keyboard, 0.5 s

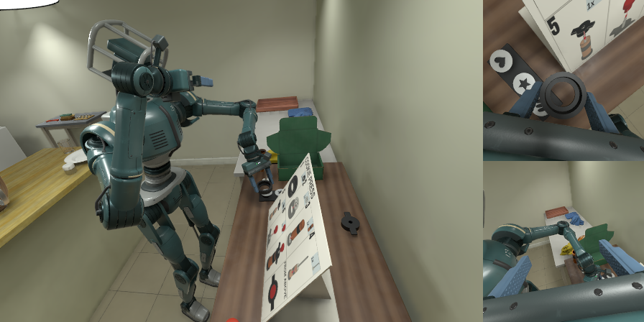R -162 123 669, 32 29 90, 95 -6 -32, 110. L 20 584 779, 22 94 -26, -86 6 -50, 68. Base. Camera 698, -6 50 86, 99 13 0

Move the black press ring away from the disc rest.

L> a68 f48 s105 k5 e11 j1 x6
